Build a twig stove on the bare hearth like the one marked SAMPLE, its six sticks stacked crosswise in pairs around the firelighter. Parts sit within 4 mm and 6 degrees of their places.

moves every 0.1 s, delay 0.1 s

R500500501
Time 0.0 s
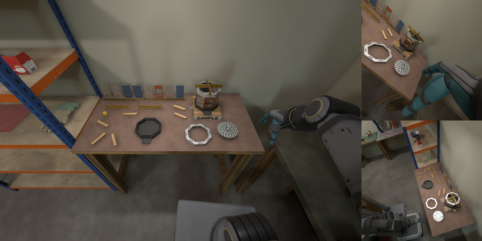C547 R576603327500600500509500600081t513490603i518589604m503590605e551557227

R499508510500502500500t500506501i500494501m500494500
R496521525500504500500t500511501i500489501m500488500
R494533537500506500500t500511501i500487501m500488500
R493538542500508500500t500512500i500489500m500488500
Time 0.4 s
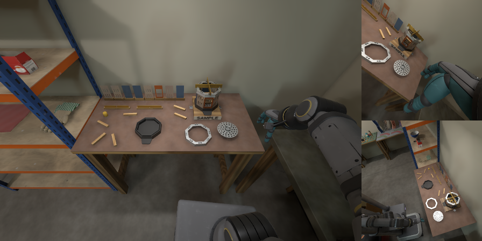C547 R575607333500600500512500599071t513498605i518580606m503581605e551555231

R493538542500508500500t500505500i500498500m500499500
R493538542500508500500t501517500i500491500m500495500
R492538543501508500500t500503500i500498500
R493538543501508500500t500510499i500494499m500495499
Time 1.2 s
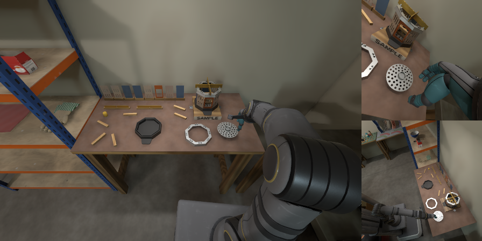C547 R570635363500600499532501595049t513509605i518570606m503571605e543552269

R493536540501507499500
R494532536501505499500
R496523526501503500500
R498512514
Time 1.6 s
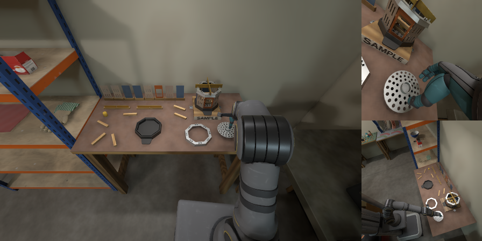C547 R567649378500600499540501592050t513508605i518571606m503571605e538561290

hold
hold
hold
hold
hold
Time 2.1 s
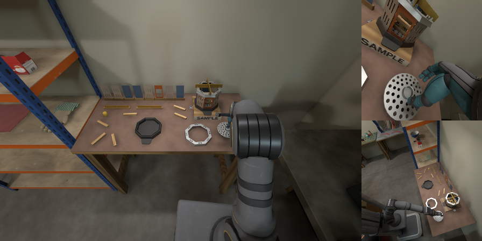C547 R567650379500600500540500592050t513508605i518571606m503571605e537562291

R501499500
R502499500
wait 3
R501508501t500503500i500498500m500497500
R501517501t500505500i500497500m500495500
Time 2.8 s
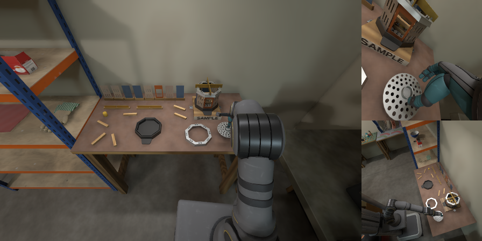C547 R567650379500600500540500592050t513508605i518571606m503571605e538562291

R502523501i500496500m500495500
R501523500t500504500i500496500m500495500
R501520500t500504500i500495500m500495500
R500516500t500504500i500495500m500495500
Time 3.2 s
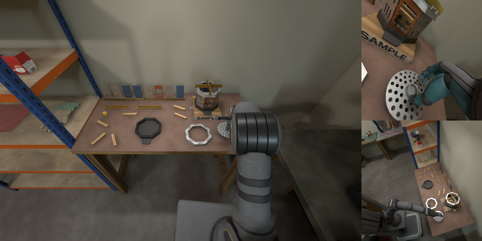C547 R567657380500600500540500592041t513513605i518567606m504566605e538564295

R501510500t500504500i500494500m500495500
Rt500504500i500493500m500495500
Rt500505500i500493500m500495500
Rt500499500i500493500m500495500
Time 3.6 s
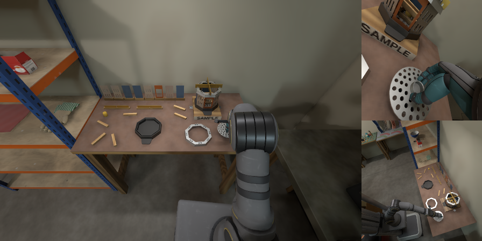C547 R567661380500600500540500592031t513516605i518560606m504559605e539566297

Ri500498500m500495500
Rt500506499i500495499m500499500
R500500499t501516496i500492497m500498498
Rt502524494i499487496m500496498
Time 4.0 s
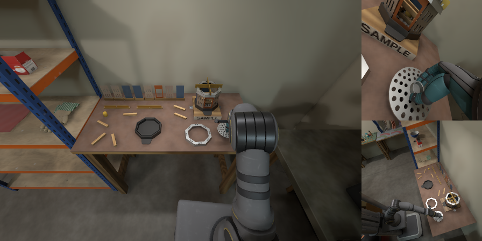C547 R567661380500600500540500592026t513517605i518556606m503556605e539566297

Rt502523493i499486495m500494497
R500498500t502520495
R500491500t501517496i499488496m500494498
R500482500t501516497i499489497m501495499
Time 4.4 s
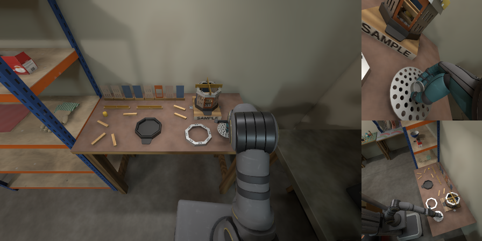C547 R567661379500600500540500592025t513519604i518555606m503556605e539566297

R501470500t501515497i500490497m501496499
R501463500t501514497
R501472500i500491498
R501486500
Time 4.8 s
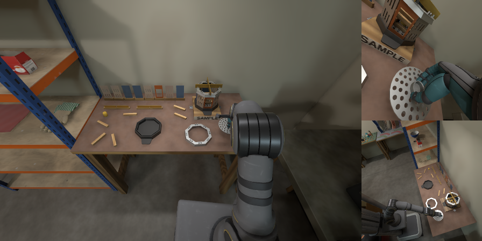C547 R567651379500600500540500592025t513518605i519555606m504556605e538562292

R501497501t501513497
hold
hold
hold
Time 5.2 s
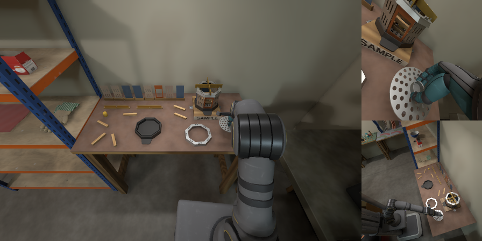C547 R567649380500600500540500592025t513518605i519556606m504556605e538562291

hold
B500502500
B501508501
B502517502
R499499500500500499500 B502527502
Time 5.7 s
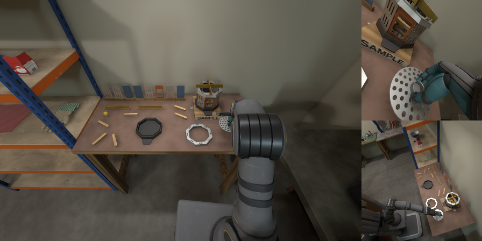C547 R567649380500600500540500592025t513518605i519556606m504556605e538562291

B503535503
B504543504
B505550505
B505557506
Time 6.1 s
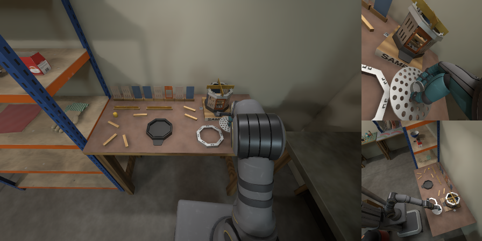C547 R567649380500600500540500592025t513518605i519556606m504556605e540562291

Rt502512497 B505562506
R499499500 B505566506
B506569506
B506571507
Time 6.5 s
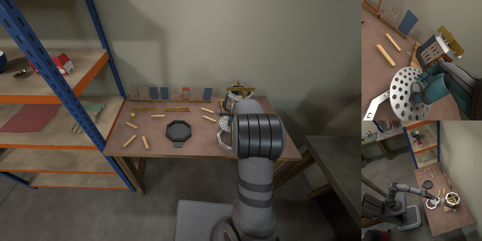C547 R567649380501600500540500592025t514518605i519556606m504556605e541562290

B506572507
B506571507
B506569506
B506565506
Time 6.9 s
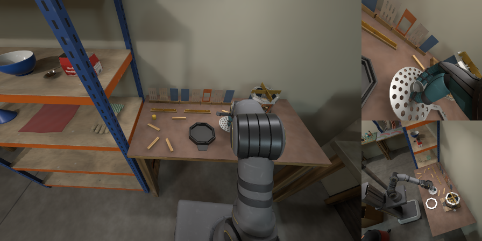C547 R567649380501600500540500592025t514518604i519556606m504556605e541562290

B505561506
B505555506
B504549505
B504542504
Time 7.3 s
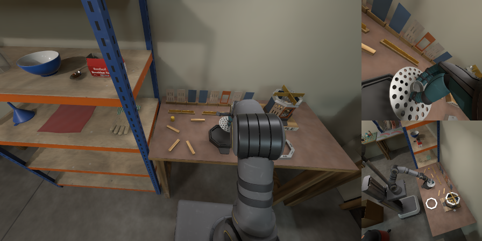C547 R568649380501600500540500592025t514518604i519556606m504556605e540562290

B503534503
B502524502
B501515501
hold
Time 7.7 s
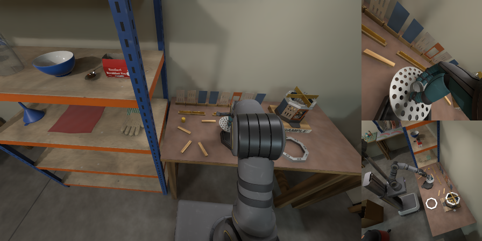C547 R568649379501600500540500592025t514518604i519556606m504556605e538562291

hold
hold
hold
hold
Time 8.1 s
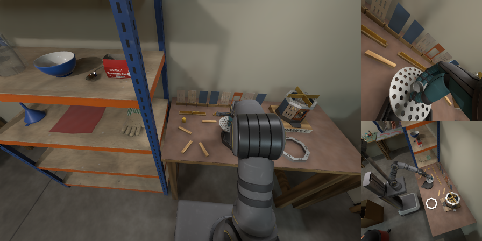C547 R567649380501600500540500592025t514518604i519556606m504556605e537562291

R507499492500493500500
R514499484500487501500
R520498479500483501500
R520498479500482500500
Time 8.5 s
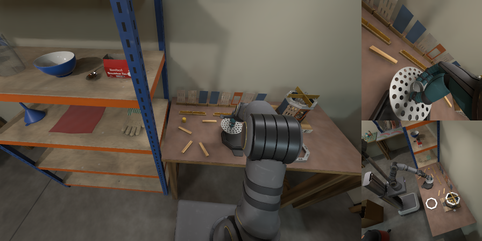C547 R570649376500600500531500595025t514518604i519556606m504556605e542560289

R519500479500482500500
R517503480500484500500
R513507485500490501500
R508511491
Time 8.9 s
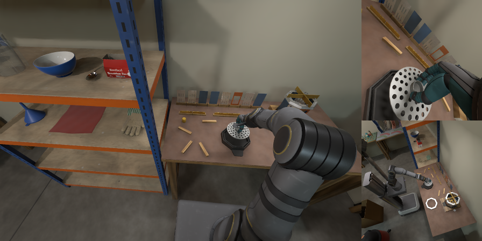C547 R577650368500600500508500600025t514518604i519556606m504556605e558558281

R504509496
R502504499500500500500
R501500500
hold
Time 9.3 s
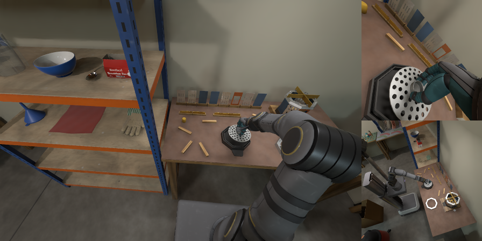C547 R578653367500600500508500600025t514518604i519556606m504556605e560559281

hold
hold
hold
R500500500
Rt500512498i498491497
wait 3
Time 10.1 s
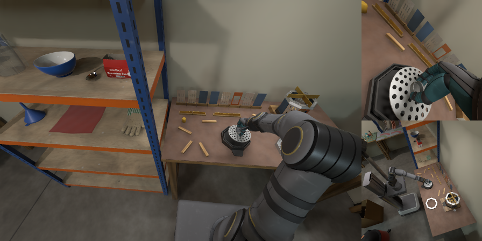C547 R578653367500600500508500600025t514518605i517555606m504556605e560559281

R498500500
R496501500
R495502499
R495502499
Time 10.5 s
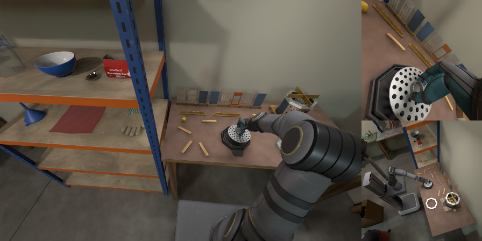C547 R577653367500600500508500600025t514518605i517555606m504556605e560559281

R496502499
R496503500
R497504500
R498505500
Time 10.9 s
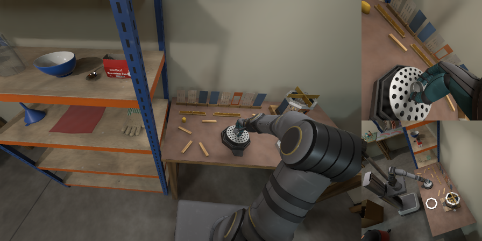C547 R576655367500600500508500600025t514518605i517555606m504556605e560559282

R499505500
R500505500
R500505500t499513498i500492498m500497499
R501505500
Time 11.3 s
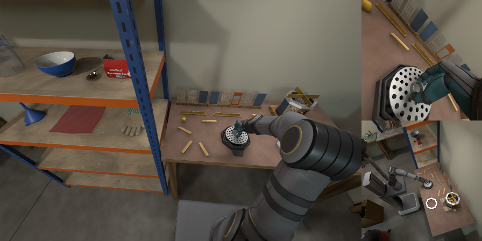C547 R575657366500600500508500600025t514518605i517555606m504556605e560559282

R500505500
R500505500
R500505500
R501504500
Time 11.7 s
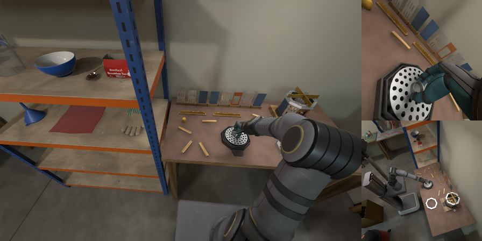C547 R575659366500600500508500600025t512518605i518556606m503556605e562560283

R501503500
hold
hold
R500499500
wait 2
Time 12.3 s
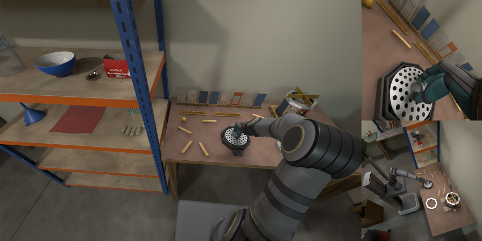C547 R575660366500600500508500600025t512518605i518556606m503556605e562561284

Rt502512497
hold
hold
Rt501507499i500495499m500498499
R500499501t500501500i500499500m500499500
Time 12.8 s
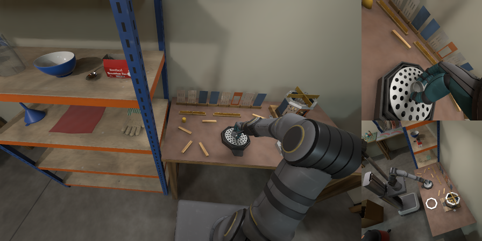C547 R575660366500600500508500600025t513518605i518556606m503556605e562561284

R500497501t499499500i500501500m500501500
R500496500t499499500i500502500m500502500
R500491500t500499500i500502500m500503500
R498486501t500498500i500503500m500503500
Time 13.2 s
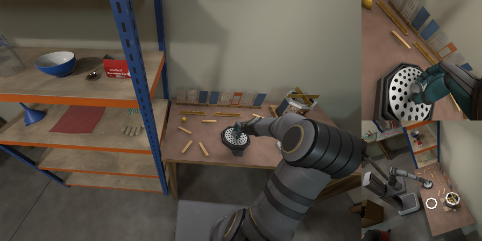C547 R575658366500600500508500600030t512516605i518558606m503558606e561560283

R488482506t500494500i500508500m500507500
R476482512t500496500m500507500
R462487519i500505499
R453494523t500500499
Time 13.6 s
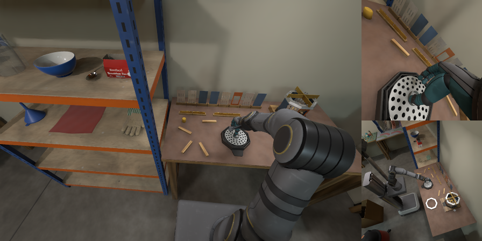C547 R569653369500600500508500600041t512512605i518565606m503565606e556558283

R449500525
R448502525
R447503526t500501500
R446502526
